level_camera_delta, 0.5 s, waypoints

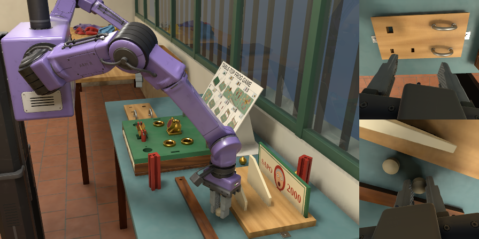R 116 625 843, 0 100 0, 72 0 -70, 24. L -181 481 1604, -1 100 0, 4 0 -100, 69. Base. Camera 653, 0 38 92, 100 0 0

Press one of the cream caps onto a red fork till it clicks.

R392430659500448501476 L499500500 B500500500
